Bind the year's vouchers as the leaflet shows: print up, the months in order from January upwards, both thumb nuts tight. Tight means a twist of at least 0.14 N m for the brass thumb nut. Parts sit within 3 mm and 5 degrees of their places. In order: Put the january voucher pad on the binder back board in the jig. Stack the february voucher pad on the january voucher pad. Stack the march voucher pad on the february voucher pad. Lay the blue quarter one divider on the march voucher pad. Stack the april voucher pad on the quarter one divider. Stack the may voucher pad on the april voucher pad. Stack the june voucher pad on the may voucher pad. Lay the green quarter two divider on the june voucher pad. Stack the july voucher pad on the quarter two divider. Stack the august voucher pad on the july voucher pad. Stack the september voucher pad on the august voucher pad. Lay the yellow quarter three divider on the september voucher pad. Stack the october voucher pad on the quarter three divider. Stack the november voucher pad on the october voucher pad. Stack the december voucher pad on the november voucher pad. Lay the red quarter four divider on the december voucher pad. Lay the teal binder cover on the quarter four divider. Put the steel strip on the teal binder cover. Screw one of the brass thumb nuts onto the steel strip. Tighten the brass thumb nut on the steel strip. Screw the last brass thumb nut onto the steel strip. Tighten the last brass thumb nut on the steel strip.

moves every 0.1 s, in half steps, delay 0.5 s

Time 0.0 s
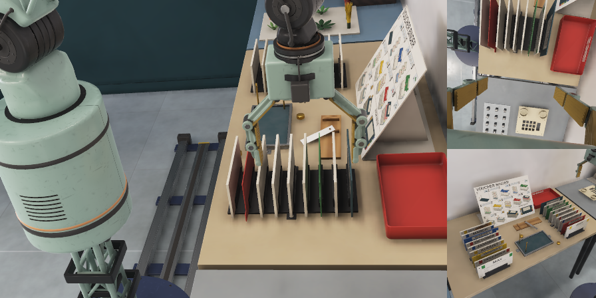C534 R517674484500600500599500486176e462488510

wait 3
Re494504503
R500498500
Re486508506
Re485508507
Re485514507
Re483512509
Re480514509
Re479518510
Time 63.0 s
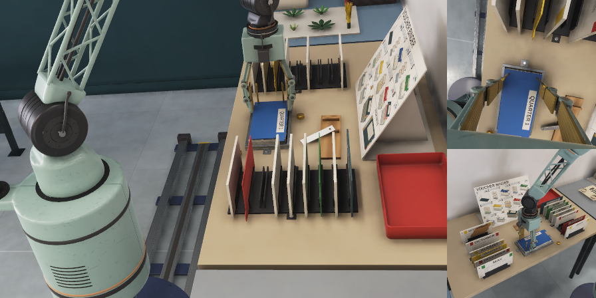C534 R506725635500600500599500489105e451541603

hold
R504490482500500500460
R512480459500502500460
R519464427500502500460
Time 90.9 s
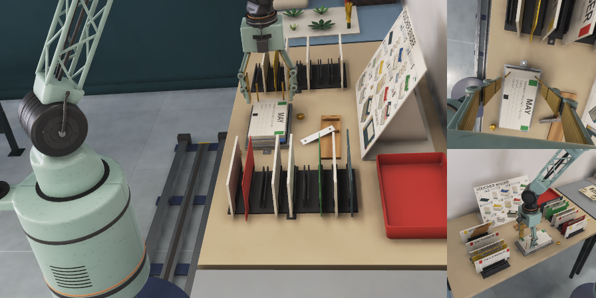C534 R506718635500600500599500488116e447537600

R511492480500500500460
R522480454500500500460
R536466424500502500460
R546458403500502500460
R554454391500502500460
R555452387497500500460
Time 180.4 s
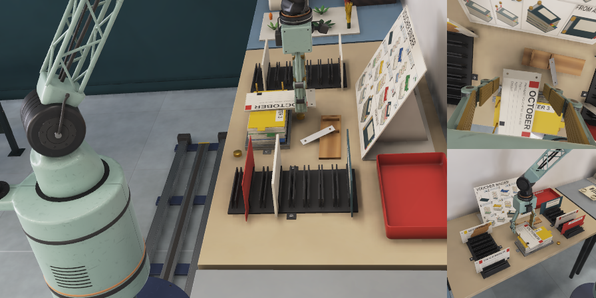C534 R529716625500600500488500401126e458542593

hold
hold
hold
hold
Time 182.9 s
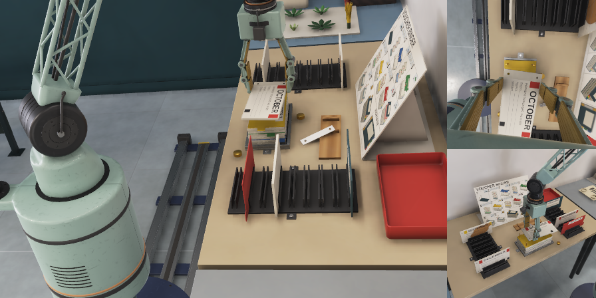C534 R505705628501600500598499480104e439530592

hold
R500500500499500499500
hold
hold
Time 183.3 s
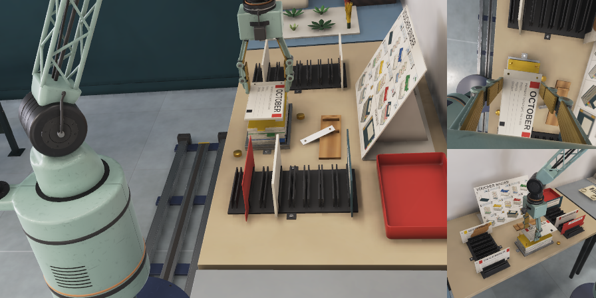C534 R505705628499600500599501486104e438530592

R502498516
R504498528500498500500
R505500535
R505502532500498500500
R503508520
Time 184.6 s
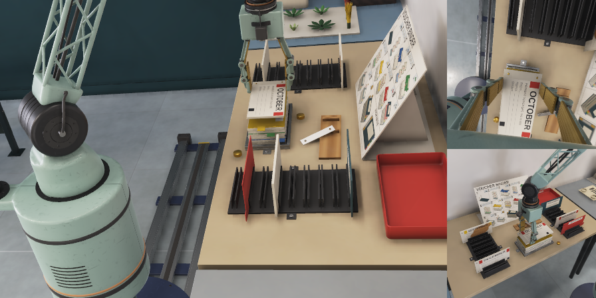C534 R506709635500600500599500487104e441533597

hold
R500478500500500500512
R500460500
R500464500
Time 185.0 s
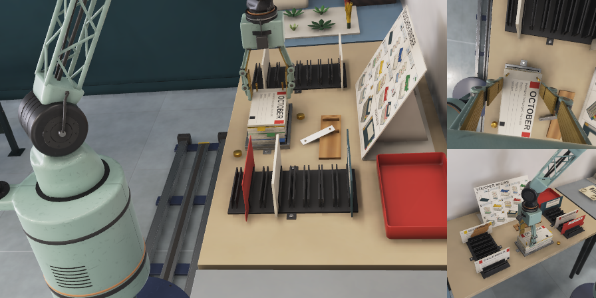C534 R506715635500600500599500487104e445536599

hold
hold
hold
hold
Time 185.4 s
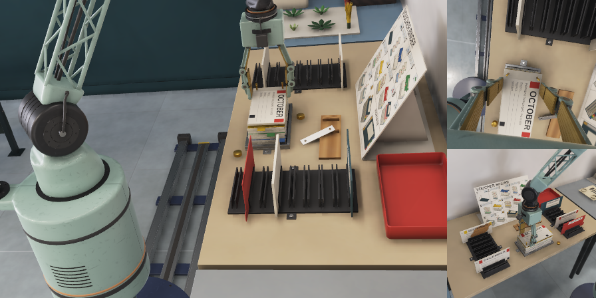C534 R506713635500600500599500487104e444535599

hold
R499494477500500500460
R499486449500500500460
R501476412500500500460
R502472391500502500500
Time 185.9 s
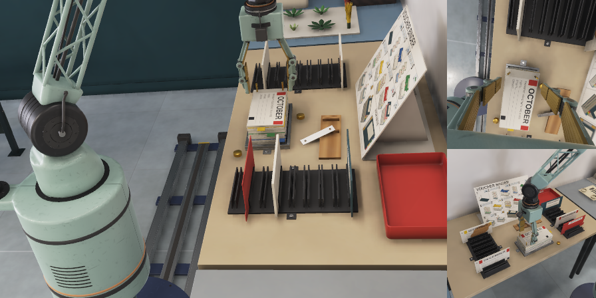C534 R506710635500600500599500487116e442533597

R501470374499502501460
R501468371497502500460
R503472370497502500460
R503474370496500502462
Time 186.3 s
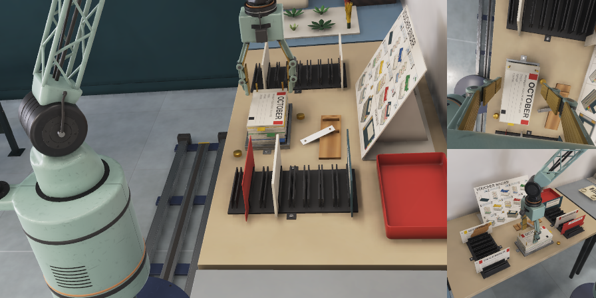C534 R506708629500600500599500487111e441532594

R504482368
R503490370
R498504377
R496518386
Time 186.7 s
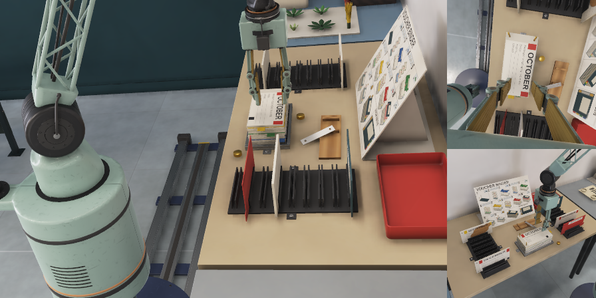C534 R506702603500600502599500486054e436526579

R493534397
R491544408
R490542430
R493532446
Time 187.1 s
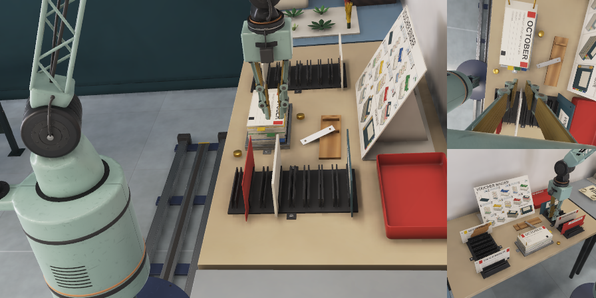C534 R507698577500600503599501487023e432523565

R496518472
R498506490
hold
hold
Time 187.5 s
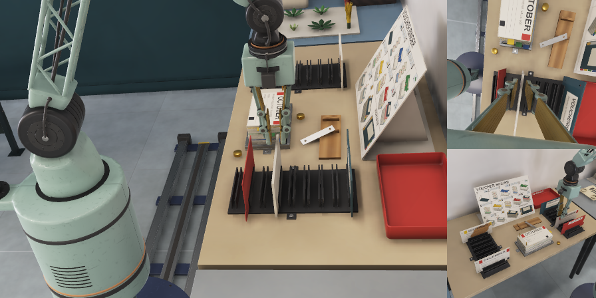C534 R505705557499600503599501486023e436524555

R500502500497500500476
R500500500
hold
hold
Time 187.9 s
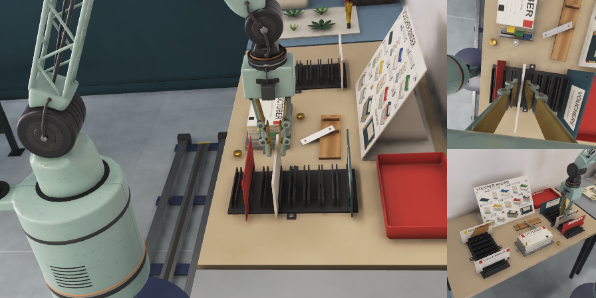C534 R504708551500600501599501486023e439526552

hold
hold
R500496500
R502474504
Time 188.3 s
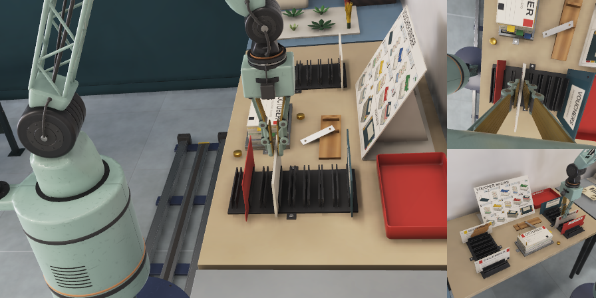C534 R504708551500600500599500486006e439526553

R502446510
R503412525
R507392542500500500500
R507384554
R510398554501504501500
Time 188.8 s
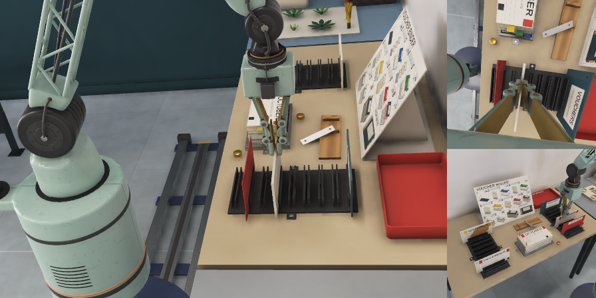C534 R504708552500600500599500486005e439525553

R513432553504518507500
R515468556506534514500
R521496567508552518500
R523506580510566521500
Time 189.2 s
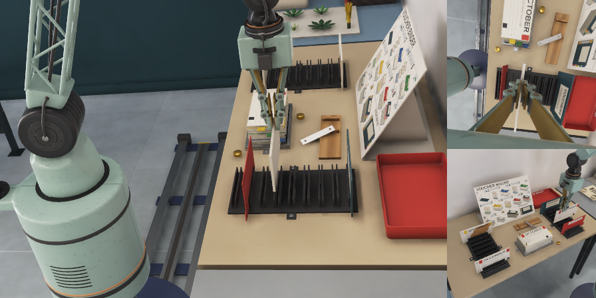C534 R505689558501600499599499486005e426520555

R528510587515574519500
R529510588519576518500
R528510590522576515500
R528508590524576512500
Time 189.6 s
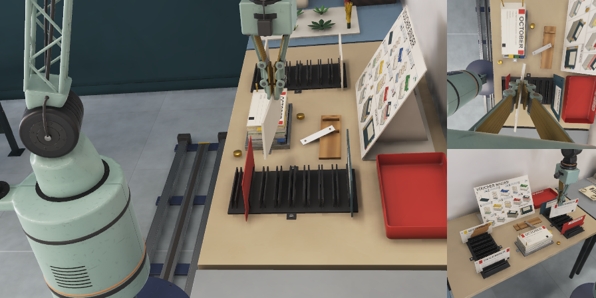C534 R508677569495600501595505470005e418517558

R528508590527576509500
R529508588527576506500
R528508587528576502500
R525512581528572499500
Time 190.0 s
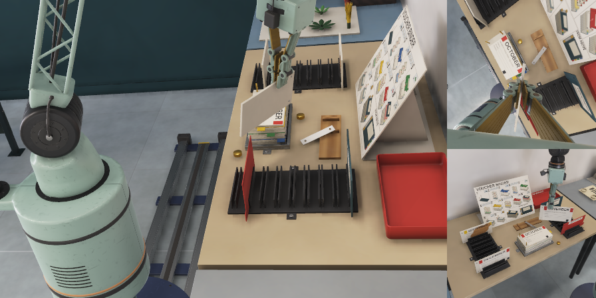C534 R513678587485598514566520428005e431522562

R518524562531552499500
R514540544534532496500
R511552527534518496500
R505558518531508496500
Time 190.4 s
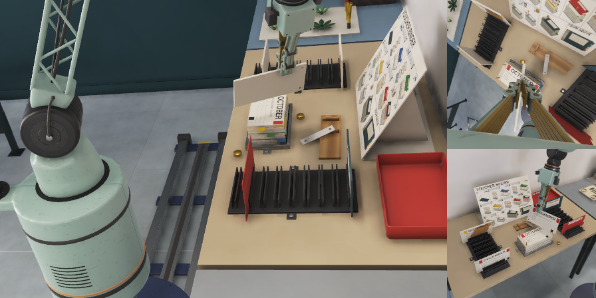C534 R518680605491593535519536409005e436525563

R503554511521502498500
R503546511511500500500
R502530507
hold
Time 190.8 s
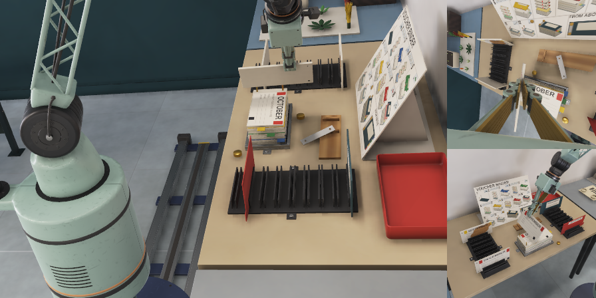C534 R522686618506584554490554416005e437525563

hold
R500500500
hold
hold
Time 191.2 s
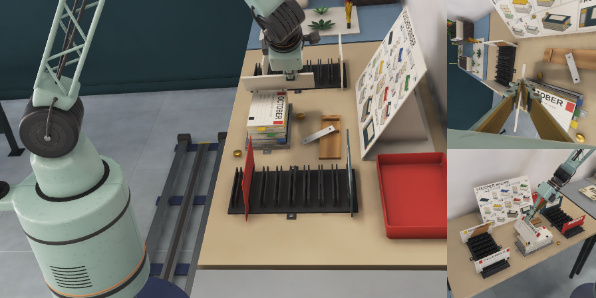C534 R522696620508576564490565424005e450532561

R500502500
hold
hold
R500500500500500500540
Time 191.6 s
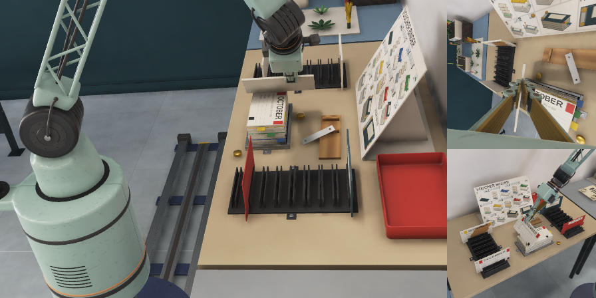C534 R522697621509577564489564424005e451532561

R500500500500500500540
R500500500499500499540
R500500503497500500540
R500502506494500500540
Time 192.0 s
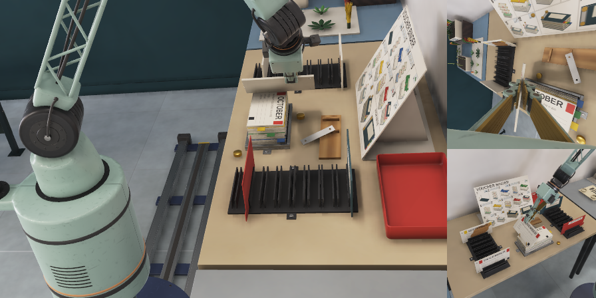C534 R522697621508577564489564424005e452533561

R500510506490500502540
R499516507483500503540
R502528510475500503540
R503536514468500505540
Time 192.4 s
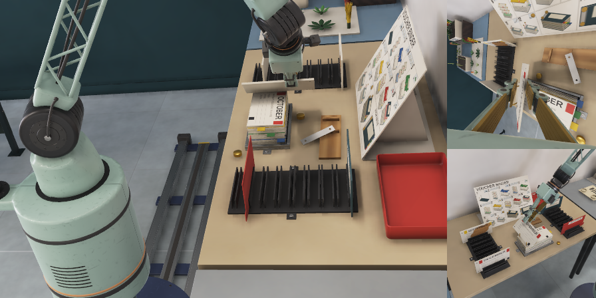C534 R522697621509577563490564424033e452532561

R503544520465502505528
R503546523463502504500
R506540520462500502500
R510530510463498504500
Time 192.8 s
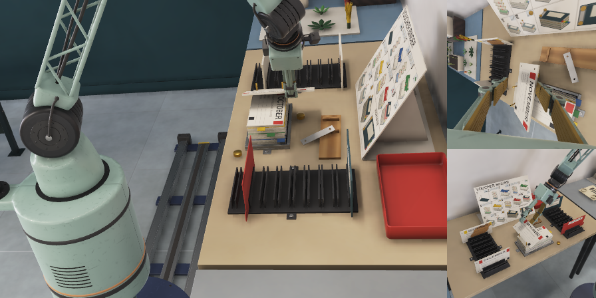C534 R522699622507582557489557419091e451532564

R513522501465498502500
R517520497465498502500
R521518495463496504500
R522516494468498502500
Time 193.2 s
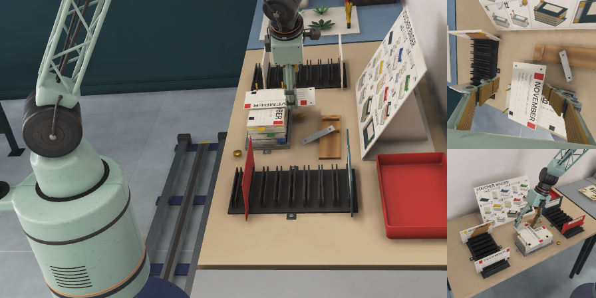C534 R523708626504593536487536408126e452534575

R515510495477500501500
R507504498
R503502497496500499500
hold
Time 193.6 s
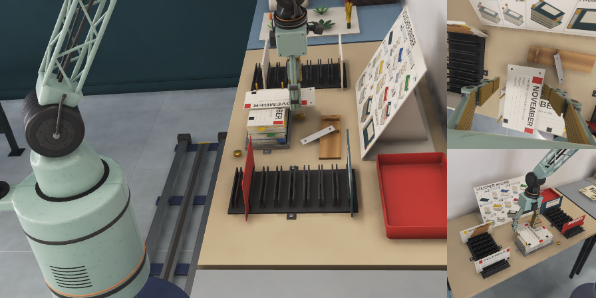C534 R526713626501599513488513402126e454537586

hold
hold
hold
hold
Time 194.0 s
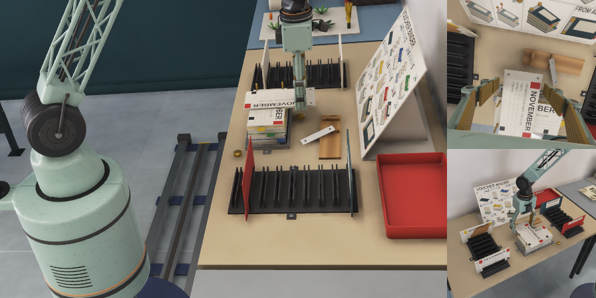C534 R529715625500600500488500401126e457542593

R497498500
hold
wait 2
R500500500500500500466
R500500500
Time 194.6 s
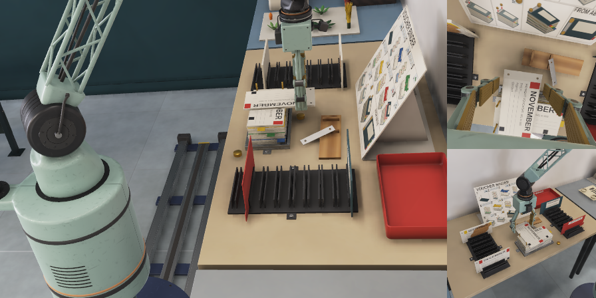C534 R529714625500600500488500401126e457541593

hold
hold
hold
hold
R499496499500498500500
